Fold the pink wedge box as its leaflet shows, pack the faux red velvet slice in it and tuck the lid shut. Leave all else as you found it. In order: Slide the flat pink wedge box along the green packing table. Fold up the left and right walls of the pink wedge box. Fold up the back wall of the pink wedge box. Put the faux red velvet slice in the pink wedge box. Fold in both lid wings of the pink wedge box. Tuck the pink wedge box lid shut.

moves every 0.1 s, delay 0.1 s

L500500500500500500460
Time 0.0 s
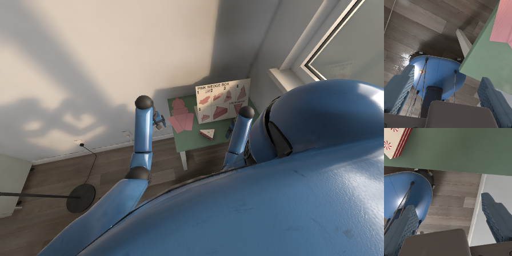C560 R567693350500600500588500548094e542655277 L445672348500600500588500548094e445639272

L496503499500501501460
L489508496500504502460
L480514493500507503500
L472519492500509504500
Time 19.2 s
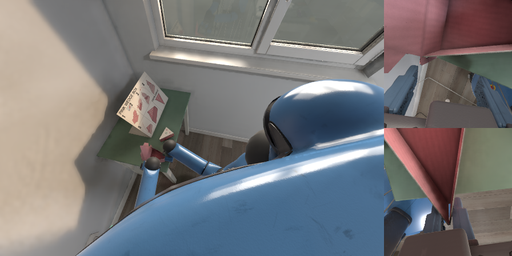C560 R461721317488599502516500599016e535655274 L428717298465593512593536490085e444655211

R489501502 L507468498503509496500
R489501502 L510459506504513491490
R489501502 L509454513504514488500
R490501502500500500534 L508454519504515487500
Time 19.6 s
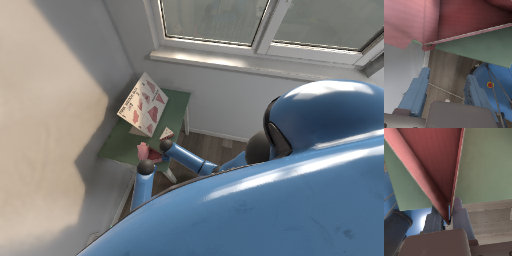C560 R456721318488599502516500599016e532654276 L431703297475595521593530479050e445654205

R493501501 L506455525503515486500
R496501501 L505458530502515486500
L505464536500514486500
L505471542498514487500
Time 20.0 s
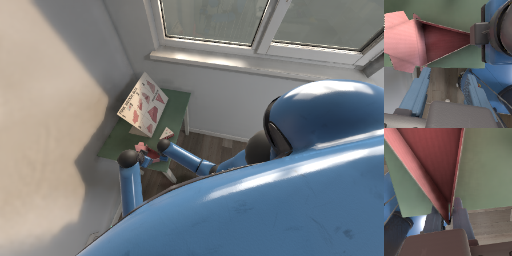C560 R454721318488599502516500599017e529654277 L434683307501596529590512459050e446655217

L505483549497513491500
R500499500 L505497553495511495500
L507513551493509500500
R502499500500500501500 L507526547492507505500
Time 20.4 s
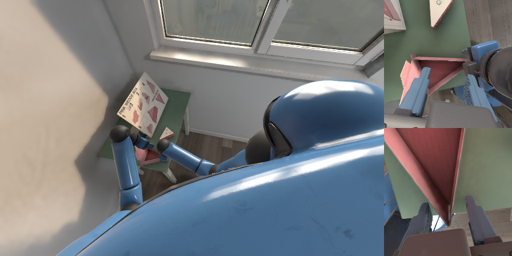C560 R454722318488599502516500599050e529654277 L436675328519596521581497442050e440651244

R509496499501500504500 L507537541491505508500
R518493497501500508500 L506542535492503510500
R525488497501499515500 L506542526494502511500
R529484496502499520500 L505539519495502510500
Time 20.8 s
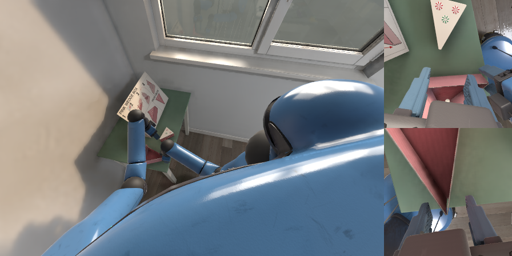C560 R458720317482598503516500599050e536655273 L439690347511599506576495435050e441643264

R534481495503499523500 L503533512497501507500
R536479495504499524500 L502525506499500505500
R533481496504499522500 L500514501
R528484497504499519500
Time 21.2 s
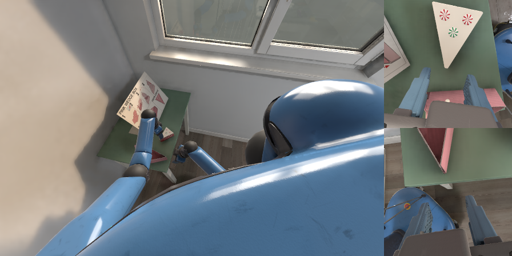C560 R472712315451587505513502599050e555652254 L440704353501600500575499434050e443637273

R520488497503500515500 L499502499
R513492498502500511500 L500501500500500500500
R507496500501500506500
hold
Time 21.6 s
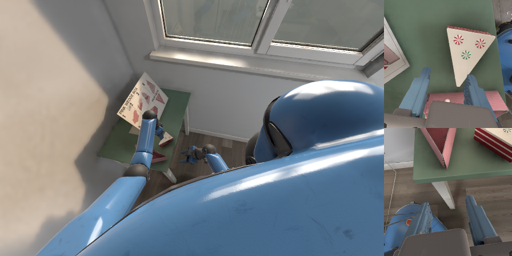C560 R482706314432573508512500599050e555648239 L440706353500600500575500434050e443637274

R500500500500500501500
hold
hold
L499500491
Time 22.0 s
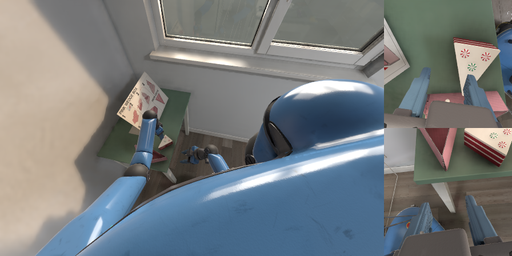C560 R482706314430571508512500599050e554647237 L440706353500600500575500434050e443637274

L499500481
L499500472500499500500
L500499468
L500500472500499500500
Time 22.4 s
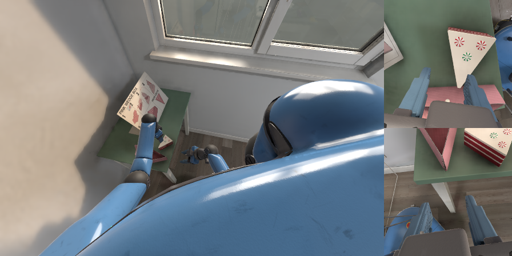C560 R482706314430571508512500599050e554647237 L440706345500600500575500434050e443642265

L500500480
L500500489
hold
hold
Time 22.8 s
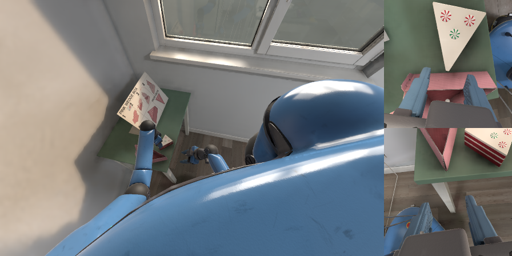C560 R482706314430571509512500599050e554647238 L440705337500600501576500435050e444647257

hold
L499510500500500500483
L499520500
L500522501
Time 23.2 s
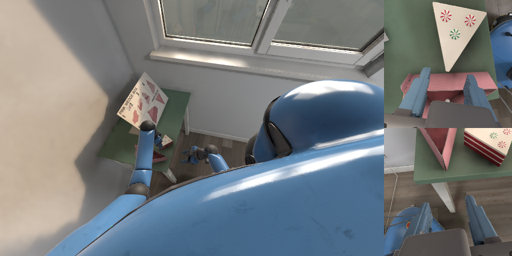C560 R482706314430571508512500599050e554647237 L440707336500600500576500435050e443647256

L500520501
L500515500
L500510500
hold
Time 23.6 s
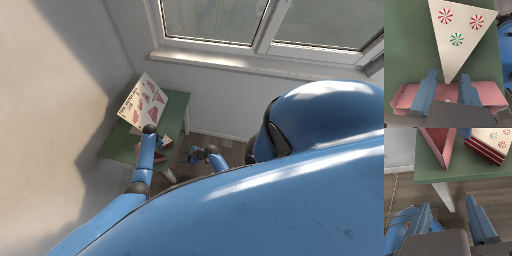C560 R482706314430571508512500599050e554647237 L440716337500600500576500435033e443647257

L500501500
hold
L500500500500500500478
hold
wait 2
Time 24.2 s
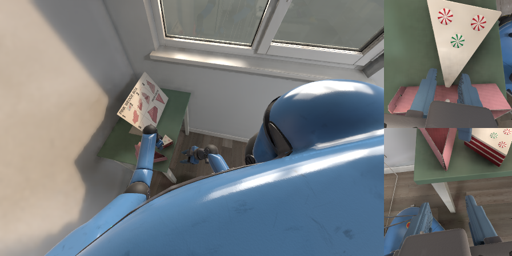C560 R482706314430571508512500599050e554647237 L440718337500600500576500435033e443647258

hold
hold
hold
hold
R500498500 L500497500
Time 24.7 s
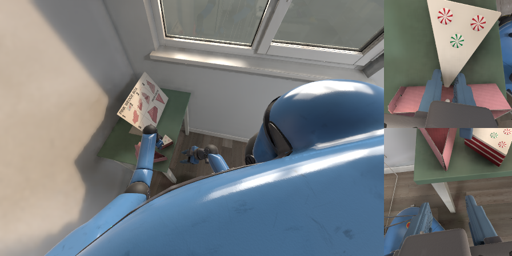C560 R482706314430571508512500599050e554647237 L440718337500600500576500435021e443647258

R500491500e500491500 L500490500e500491500
R501483500e500482500 L500483500e500482501
R501479500e500478500 L500479500e500478501
R500481499e500480501 L500481499e500479500
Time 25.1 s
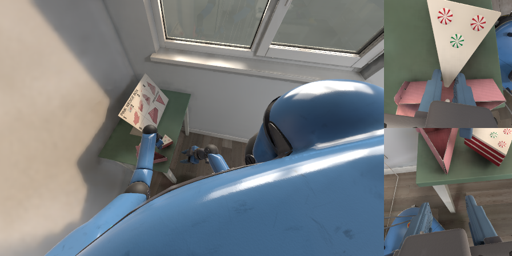C560 R483706314430571509512500599050e554648237 L440717337500600500576500435021e443648258

R500487499e501485501 L500486499e500485500
R500495500
hold
hold
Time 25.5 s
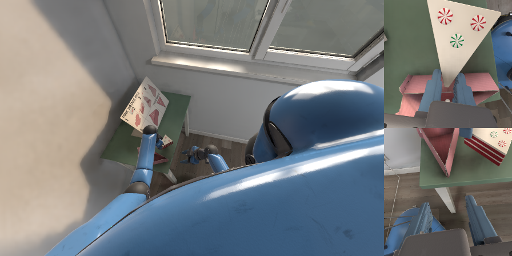C560 R482707314430571508512500599050e554647238 L440718337500600500576500435021e443646258

hold
hold
L504493500500495499500
L508487499500488497500
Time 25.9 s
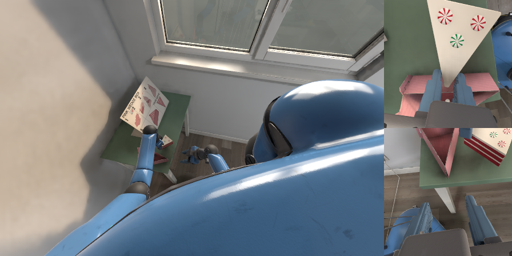C560 R482706314430571508512500599050e554647237 L440717336500600500577500436021e443647257

L511484497499481496500
L512484495498475496500
L513485493498470496500
L511486491497468496500
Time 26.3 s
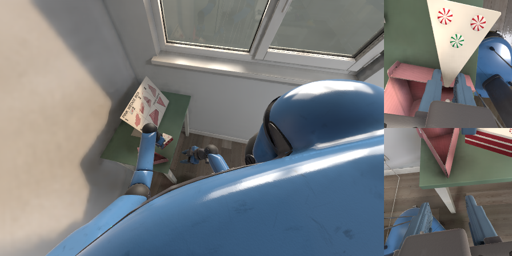C560 R482706314430571508512500599050e554647237 L445710335506600500593495464021e444647256

L509487490496468497500
L507489489495467497500
L506490488495467498500
L505490488495467499500
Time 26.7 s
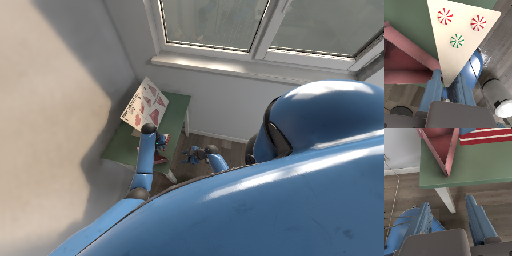C560 R482706314430571508512500599050e554647237 L449705330511599498598490514021e444649252

L503492487494467499500
L502493487494467499500
L501494488495466499500
L499495487495466499500
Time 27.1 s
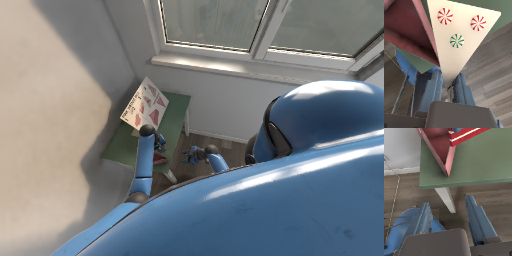C560 R482706314430571508512500599050e554647237 L450701325514599496578492562021e444650248

L498496488494467498500
L498498489494468498500
L496500492495470498500
L495502495496474497500
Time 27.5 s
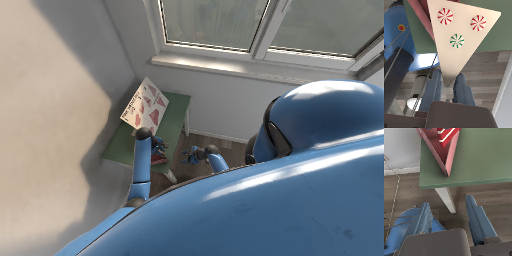C560 R482706314430571508512500599050e554647237 L449700320519598495538497592021e444652244

L494506497497481497500
L493508499498488498500
L495505500499494499500
hold
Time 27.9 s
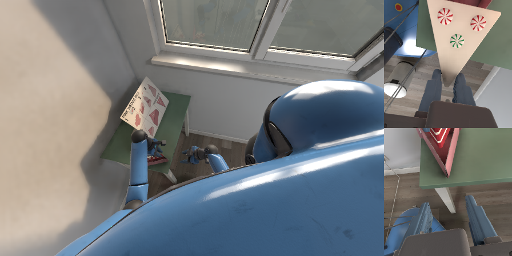C560 R482706314430571509512500599050e554647237 L447703319524597497513500599021e443652242

hold
hold
R500499500500500500460 L494508500
R500499500500500500460 L487518501501500501500
R499500500500500500460 L487525502
